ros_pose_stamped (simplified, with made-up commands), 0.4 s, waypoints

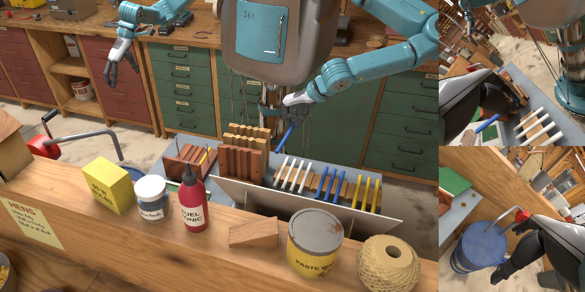R 441 -367 259, 0 0 -100, 100 0 0, 96, tips 15 -12 123, 21 106 124, 4 106 125. L 290 234 189, -1 0 -100, -19 98 0, 0, tips 15 -37 124, 16 -57 125, 7 -45 63. Base. Camera 1099 591 835, -59 -49 -64, -59 80 -6
right_pose: {position: {x: 0.4412, y: -0.3669, z: 0.2586}, orientation: {x: 0.707, y: 0.707, z: -0.001, w: 0.000}}
right_gripper: {position: 0.0960}
right_thumb: {thumb_x: 0.0150, thumb_y: -0.0120, thumb_z: 0.1231}
right_index: {index_x: 0.0212, index_y: 0.1056, index_z: 0.1243}
right_middle: {middle_x: 0.0040, middle_y: 0.1063, middle_z: 0.1253}
left_pose: {position: {x: 0.2899, y: 0.2337, z: 0.1891}, orientation: {x: 0.097, y: -0.995, z: 0.001, w: 0.003}}
left_gripper: {position: 0.0000}
left_thumb: {thumb_x: 0.0148, thumb_y: -0.0367, thumb_z: 0.1245}
left_index: {index_x: 0.0164, index_y: -0.0575, index_z: 0.1255}
left_middle: {middle_x: 0.0068, middle_y: -0.0447, middle_z: 0.0630}
base: {forward: 0.0000, left: 0.0000, turn_left: 0.000}

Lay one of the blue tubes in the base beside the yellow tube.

right_pose: {position: {x: 0.4413, y: -0.3669, z: 0.2588}, orientation: {x: 0.707, y: 0.707, z: 0.000, w: 0.000}}
left_pose: {position: {x: 0.3359, y: 0.0977, z: 0.2203}, orientation: {x: 0.110, y: -0.994, z: 0.004, w: 0.009}}
left_thumb: {thumb_x: 0.0163, thumb_y: -0.0497, thumb_z: 0.1201}
left_index: {index_x: 0.0181, index_y: -0.0452, index_z: 0.1210}
left_middle: {middle_x: 0.0068, middle_y: -0.0442, middle_z: 0.0635}
base: {forward: -0.0001, left: 0.0000, turn_left: 0.000}
